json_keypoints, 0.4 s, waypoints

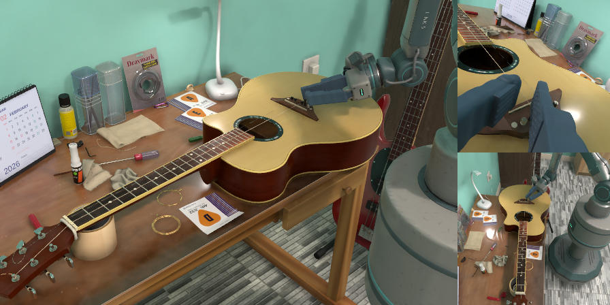R 506 -96 133, 63 71 -31, 75 -66 1, 16. Camera -293 861 786, 62 -55 -56, -66 -76 1
{"arm": {"points": [430.7, -181.9, 169.5, 492.6, -84.3, 132.5, 519.7, -107.9, 133.0]}}

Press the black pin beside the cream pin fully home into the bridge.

{"arm": {"points": [430.7, -182.3, 153.5, 492.6, -84.7, 116.5, 519.7, -108.4, 117.0]}}
